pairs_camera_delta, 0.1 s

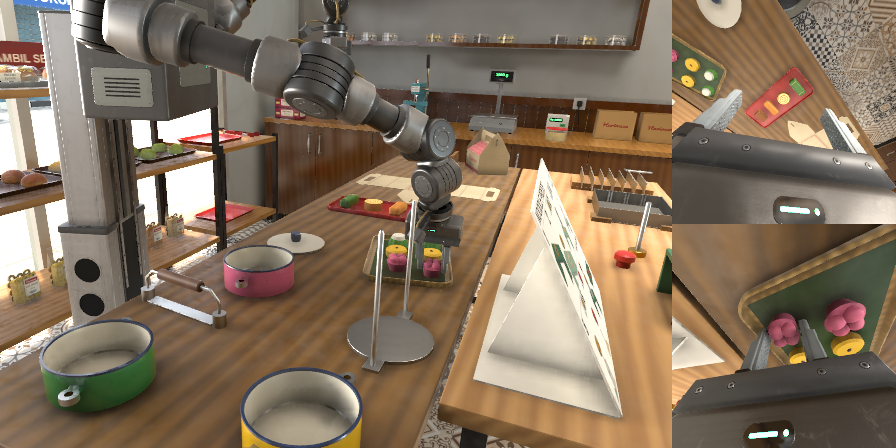R 207 87 1054, 7 82 56, -94 -14 32, 40. L -8 -384 1355, -3 95 31, -21 -31 93, 110. Camera 436, 3 -95 -31

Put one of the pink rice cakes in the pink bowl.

R: position x=+0 y=+0 z=+0 rotation rx=-0.1 ry=+0.0 rz=+0.0 grip=-4 | L: position x=+0 y=+0 z=+0
